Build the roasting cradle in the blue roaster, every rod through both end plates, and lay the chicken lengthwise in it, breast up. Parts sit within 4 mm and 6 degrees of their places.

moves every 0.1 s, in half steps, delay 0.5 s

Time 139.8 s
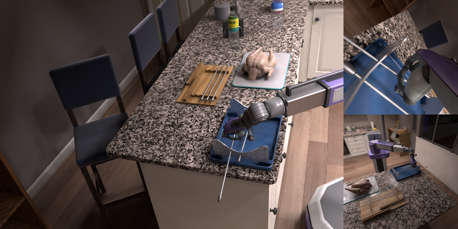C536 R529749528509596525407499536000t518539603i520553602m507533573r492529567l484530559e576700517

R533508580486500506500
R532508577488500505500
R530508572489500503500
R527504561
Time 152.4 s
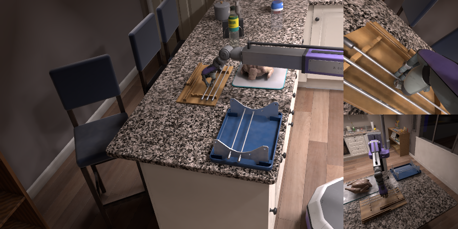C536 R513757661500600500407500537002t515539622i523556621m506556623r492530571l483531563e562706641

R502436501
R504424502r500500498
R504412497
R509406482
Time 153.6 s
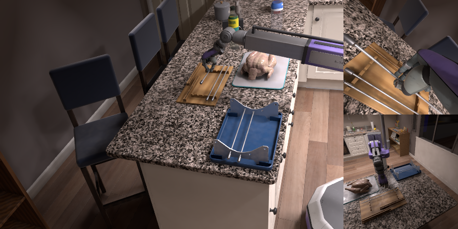C536 R516728652500600500407500537002t515538622i523556621m506556623r492529569l483531561e564681634

R540488388
R540488388498498499500
R541488386
R540486388
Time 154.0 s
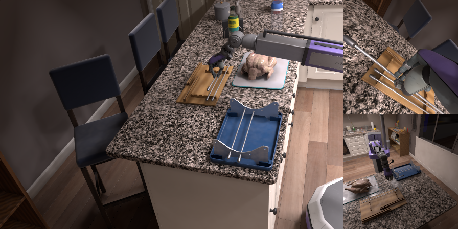C536 R524726630500600501407500538002t515538622i523556621m506556623r492529569l483531561e573679615

R540488388
R540488392
R537490398
R531490419
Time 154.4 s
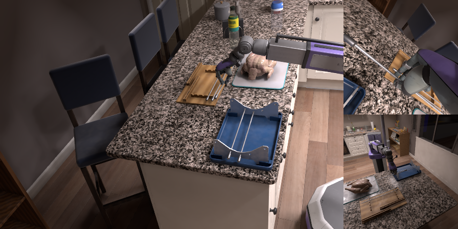C536 R532724605500600500407500537002t515538622i523556621m506556623r492529569l483531561e583678591

R520492443
R513494471
R505496489
hold
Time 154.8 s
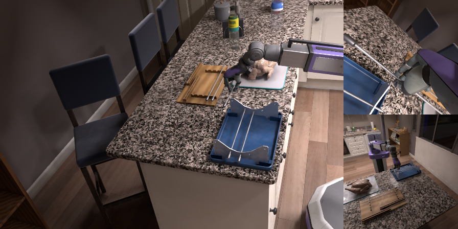C536 R539722586500600500407500537002t515538622i523556621m506556623r492529569l483531561e589677577

hold
Ri500498500
hold
hold
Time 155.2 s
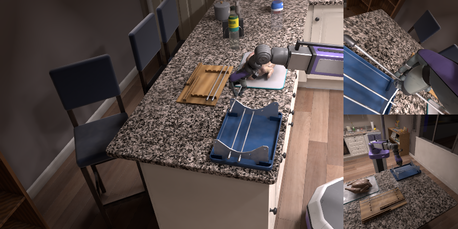C536 R542721576500600500407500537002t515538622i523556621m506556623r492529569l483531561e594676567

R503500504
hold
hold
hold
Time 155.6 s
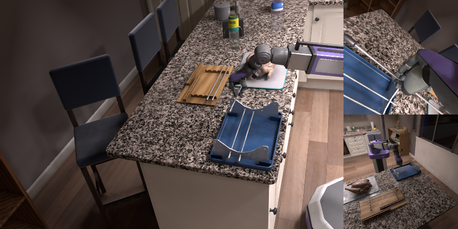C536 R542721576500600500407500537003t515539622i524557622m506556623r492529569l483531561e594676567

hold
B493504500
B481512500
B467521500
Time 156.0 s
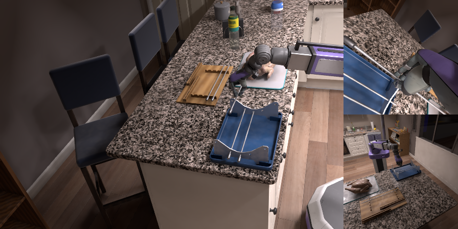C536 R542722576500600500407500537002t515539622i524556622m506556623r492529569l483531561e594676567

B457527500
R502496496 B451530500
B450531501
B453530501
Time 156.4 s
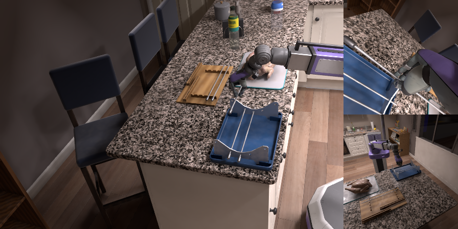C536 R542722575501600500407501537002t515539622i524556622m506556623r492529569l483531561e594676566

B461525500
B471518500
B485509500
hold
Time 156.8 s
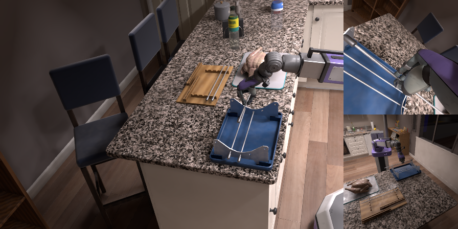C536 R550721554500600500407500537002t515539622i524556622m506556623r492529569l483531561e601676548

hold
hold
hold
hold
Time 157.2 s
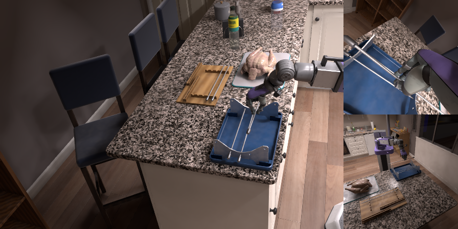C536 R556721537500600500407500537002t515539622i524556622m506556623r492529569l483531561e607676529

hold
R495500484
R487500464
R476504434
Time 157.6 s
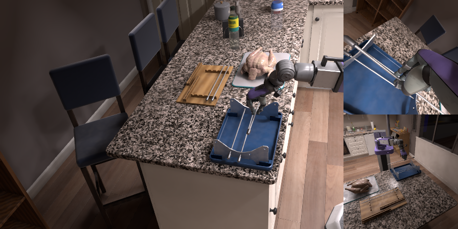C536 R555721538500600500407500537002t515539622i524556622m506556623r492529569l483531561e607676529

R468506414
R462508399500498500500
R460506394
R459506391
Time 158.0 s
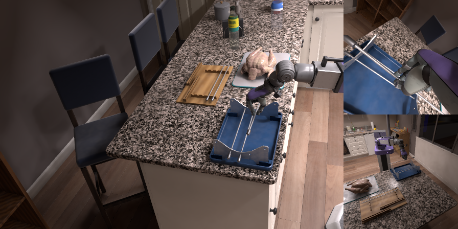C536 R554722535500600500407500537002t515539622i524556622m506556623r492529569l483531561e606677526

R458508389500498500500
R458510390
R459508391
R459506391
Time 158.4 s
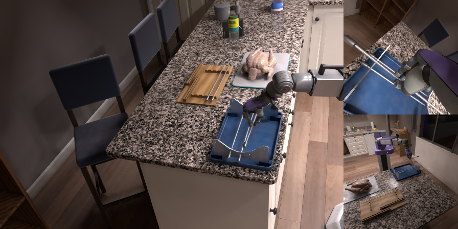C536 R547724516501600500407501536002t515539622i524556622m506556623r492529569l483531561e599678511

R459508391499498502500
R458508390
R458508389
R458506390500498500500
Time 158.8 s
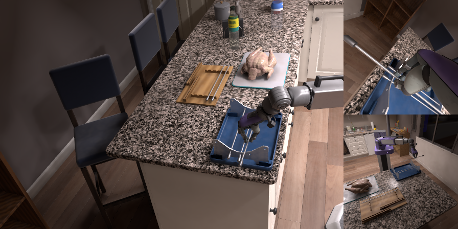C536 R540726497501600501406501535002t515539622i524556622m506556623r492529569l483531561e592679497

R459508391
R459510391
R461516397
R468534418499498502500
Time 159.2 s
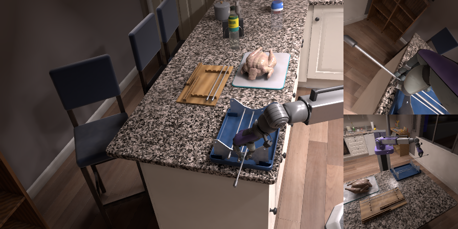C536 R530728473501600501406500535002t515539622i524556622m506556623r492529569l483531561e581681474

R479554444
R495570479
R503574504
R506566514
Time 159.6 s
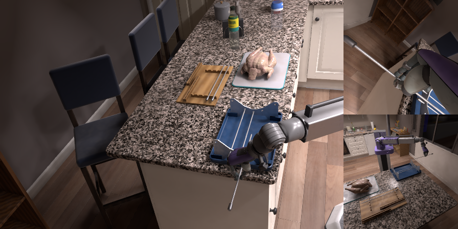C536 R523730454501600501406501534002t515539622i524556622m506556623r492529569l483531561e574682460

R506550514
R506528510
hold
hold
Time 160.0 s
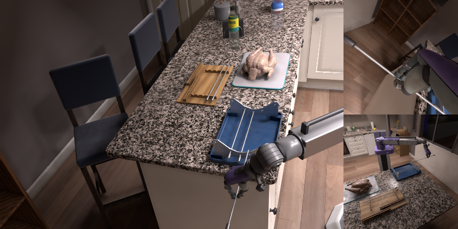C536 R519741444501600501406500533002t515539622i524556622m506556623r492529569l483531561e570690449

hold
R505492503
R508490506
R507490508
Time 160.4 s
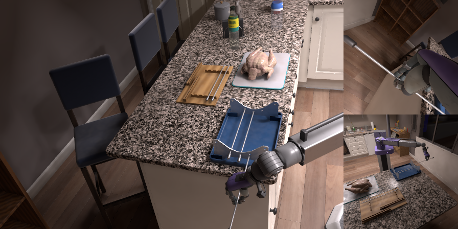C536 R520750447500600501406500533002t515539622i524556622m506556623r492529569l483531561e571700451

R505494507
R504496509
R506496510
R504496509
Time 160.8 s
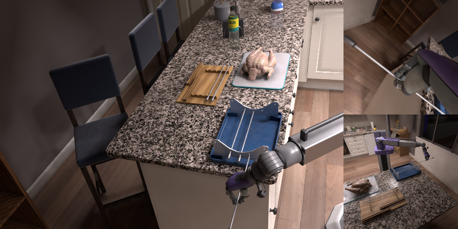C536 R521750447500600501406500533002t515539622i524556622m506556623r492529569l483531561e571699451

hold
hold
hold
R498498495
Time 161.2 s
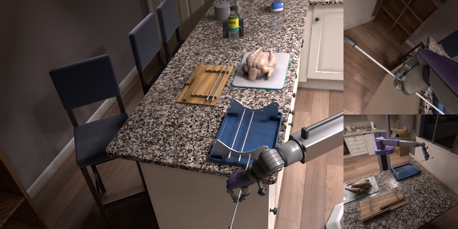C536 R521749449500600501406500533002t515539622i524556622m506556623r492529569l483531561e572699453

R497498487
hold
R500496496
hold
hold
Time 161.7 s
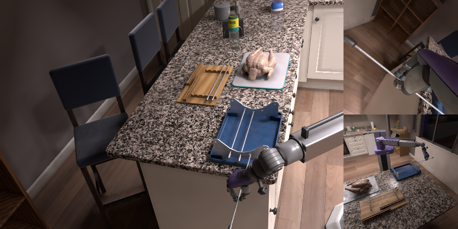C536 R522749449500600501406500533002t515539622i524556622m506556623r492529569l483531561e572699453

hold
R499500502
R497502505
R499502506
R501500507
R504498509
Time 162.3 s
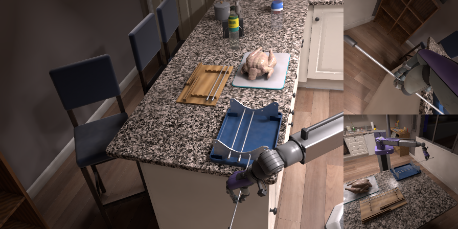C536 R521749447501600501406500533002t515539622i524556622m506556623r492529569l483531561e571699452

R506498510
R505498507
hold
hold
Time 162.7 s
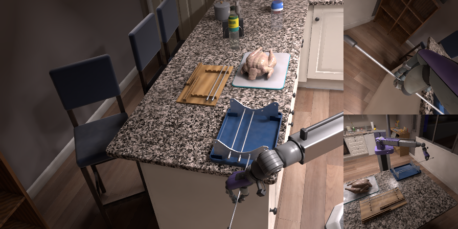C536 R520750448500600501406500533002t515539622i524556622m506556623r492529569l483531561e571699452

R508498520501500498500
R517498540
R527500566503500499500
R532504577505500498500
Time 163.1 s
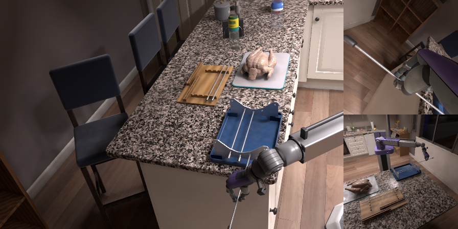C536 R521750449500600501406500533002t515539622i524556622m506556623r492529569l483531561e572699453

R536506588512500495500t499507497
R537508593517500493500
R537508593520500492500
R537510593520500492500
R538508592520500492500
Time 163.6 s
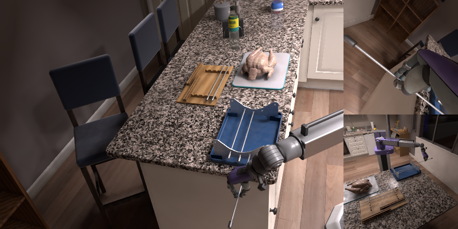C536 R524750458501600502406500533002t515539622i524556622m506556623r492529569l483531561e575700462

R537510589522502491500
R529510567528502490500
R516512540531500489500
R508512515528500490500
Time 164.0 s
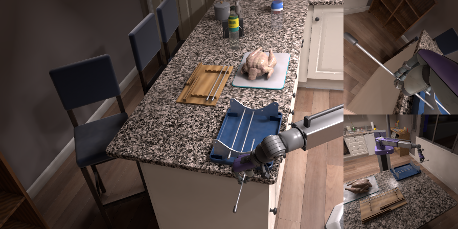C536 R530752474505599511406501533002t515539622i524556622m506556623r492529569l483531561e579701471

R503510506522500491500
R502506501520500492500
R500506500517500493500
R501504498512500495500
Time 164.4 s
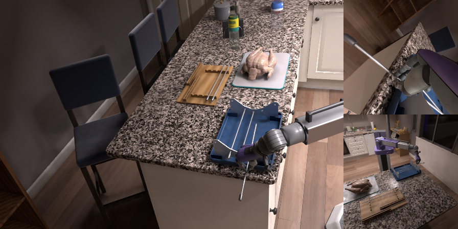C536 R537755490510596526406501534002t514539622i524556622m506556623r492529569l483531561e583704479

Rt500505499m500498499
Rt500502500i500499500m500499500r500500499
Rt500499500i500501500m500501500r500500499
Rr499500500
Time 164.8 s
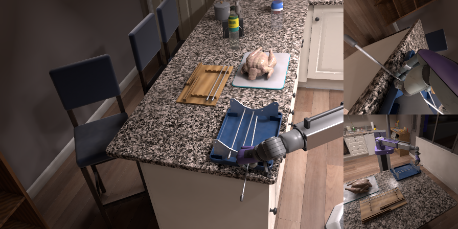C536 R538757493516590541406502534002t514539622i524556622m506556623r492529569l483531561e581708474

Rt500499499i500501500r499500500
Ri500501501m500501500r500500499
Rt500497500i500503501m500503500r500500499
Rt500495500i500505501m500506500r500501502l500500502
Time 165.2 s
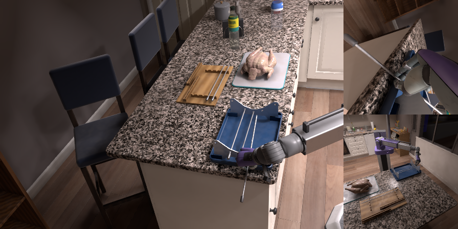C536 R538757493518587546406502534003t515538623i524556622m506556623r492529569l483531561e580709472

Rt500496500r500501503l500500504
Rr500501506l500500505
Rl500500505
hold
